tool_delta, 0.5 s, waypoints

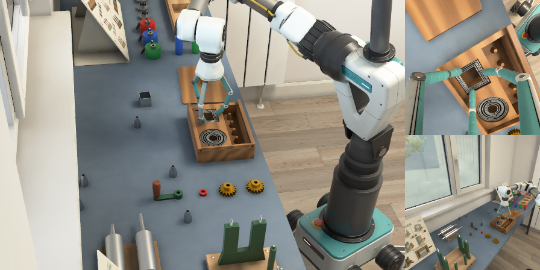R 55 1229 1561, 0 100 1, 63 0 -78, 51, tips 0 -32 199, 26 16 199, -29 17 199. Base. Camera 1287, 2 64 76, 100 -3 0

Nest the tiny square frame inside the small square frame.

R471423480500500498503t500500500i503501501m500500500 B500500500
